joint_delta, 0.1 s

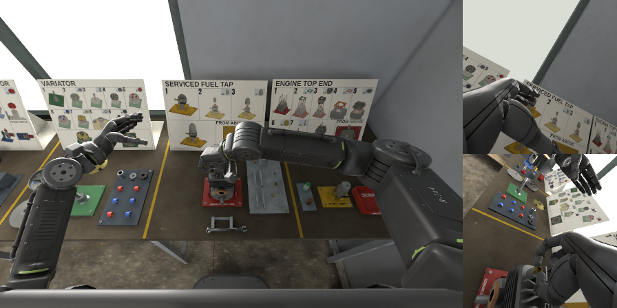R joints 66 27 -84 111 56 -57 21, 431 57 185, 0 0 -100, 42 91 0, 0, tips 9 31 90, 21 47 93, 5 36 60, -8 33 54, -18 33 48. L joints -7 34 14 116 85 -37 32, 504 256 298, 38 -90 -22, -92 -35 -17, 81, tips 13 10 103, 18 -89 104, 3 -89 105, -11 -90 102, -24 -88 86. Torso joints 814. Base. Head 0 53. Camera 127 1 676, 60 0 -80, 0 -100 0

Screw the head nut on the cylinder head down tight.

R499500499500499500500500t507507496i497493495m500500500r500500499l500500500 L500500500500500500501500 B500500500
